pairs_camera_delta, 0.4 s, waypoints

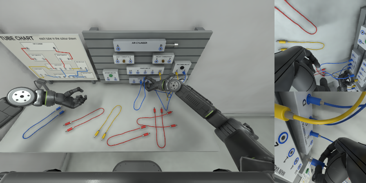R 37 -75 650, -83 -54 14, -24 58 77, 2, tips 14 29 90, 15 48 91, 5 38 53, -9 36 47, -18 35 43. L -245 8 493, 88 -39 27, -7 -66 -75, 15, tips 14 -21 91, 14 -59 92, 5 -37 62, -9 -34 55, -18 -33 50. Base. Head 0 52. Camera 613, 0 -62 -78

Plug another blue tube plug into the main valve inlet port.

R: position x=+2 y=-20 z=+11 rotation rx=-1.1 ry=-0.3 rz=+1.0 grip=-1 thumb thumb_x=+2 thumb_y=+14 thumb_z=-7 index index_x=+3 index_y=-13 index_z=-8 middle middle_x=+0 middle_y=+0 middle_z=+0 ring ring_x=+0 ring_y=+0 ring_z=+0 little little_x=+1 little_y=-1 little_z=+1 | L: position x=+0 y=+1 z=+0 rotation rx=+0.0 ry=+0.1 rz=+0.0 grip=+1 thumb thumb_x=+0 thumb_y=+0 thumb_z=+0 index index_x=+0 index_y=+0 index_z=+0 middle middle_x=+0 middle_y=+0 middle_z=+0 ring ring_x=+0 ring_y=+0 ring_z=-1 little little_x=+0 little_y=+0 little_z=+0 | base forward=+0 left=+0 turn_left=+0.0 | head pan=+0.0 tilt=-0.1
